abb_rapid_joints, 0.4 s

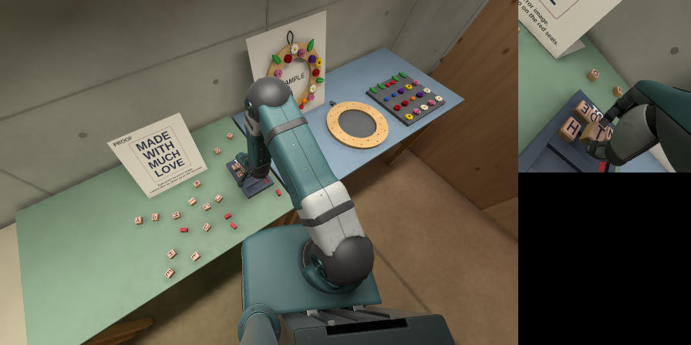R joints -22 62 116 -43 -8, 521 194 72, 15 -3 -99, 88 47 12, 13, tips 15 26 124, 16 64 125, 6 44 65. Torso joints 831. Base. Camera 6 168 945, 48 -4 -87, -8 -100 0
MoveAbsJ [-21.7,62.3,116.4,-42.7,-8.1], vmax, fine, tool0;
g_MoveTo 12.8;
Set_thumb [15.4,26.3,124.1];
Set_index [15.5,64.0,125.0];
Set_middle [6.5,44.1,65.2];
Set_torso [831.2];
Set_base [0.0,0.0,0.0];

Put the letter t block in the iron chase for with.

MoveAbsJ [-21.2,62.7,116.2,-43.2,-8.2], vmax, fine, tool0;
g_MoveTo 0.0;
Set_thumb [16.3,38.4,121.2];
Set_index [17.3,52.6,121.7];
Set_middle [6.5,45.1,63.0];
